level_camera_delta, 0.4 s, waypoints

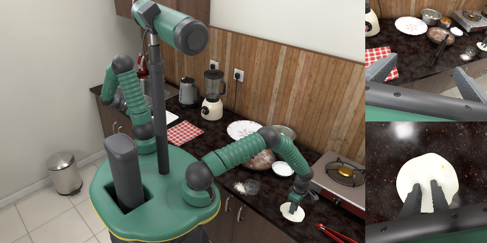R 540 1142 874, 0 100 0, -74 0 -67, 20. L -193 808 1278, 86 49 16, 19 0 -98, 110. Base. Camera 2016, -1 56 83, 100 2 0

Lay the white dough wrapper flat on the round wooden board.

R471503474500500501501 L501500499 B500500500
